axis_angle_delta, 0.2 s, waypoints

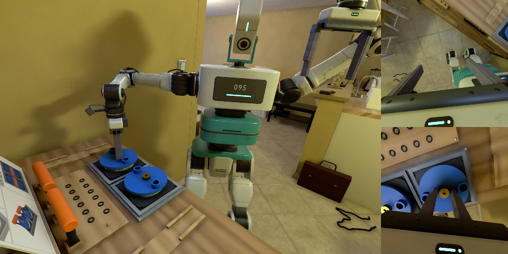R 215 -478 869, 0 1 -100, -91 -41 0, 38. L 294 220 1250, 0 0 -100, 0 -100 0, 128. Base. Camera 866 -182 1272, -93 0 -37, -3 100 7

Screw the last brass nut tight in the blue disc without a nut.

right position: 0.0 0.0 0.0; rotation: 0.00 0.01 -1.00 3.8; gripper: 2.0
left position: 0.0 0.0 -0.1
base: -0.1 0.0 0.0
